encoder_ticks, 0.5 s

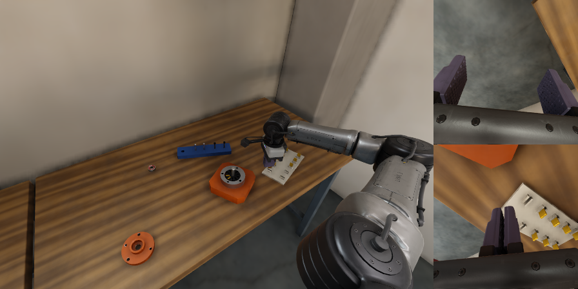R joints 102 129 -107 110 -100 85 -38, 133 -671 957, -1 0 -100, 36 -93 0, 3. L joints 101 27 -86 97 100 -98 71, 517 82 1159, 0 0 -100, 0 -100 0, 94. Torso joints 359. Base. Head -75 40. Camera 182 -82 1518, 20 -74 -65, -97 -26 0
3205,3514,826,3301,909,3016,1613,3,3193,2354,1070,3147,3191,938,2853,94,359,0,0,2048,1195,2505

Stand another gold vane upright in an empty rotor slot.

3188,3412,851,3379,941,3036,1289,0,3192,2354,1070,3147,3191,938,2853,94,359,0,0,2048,1195,2506
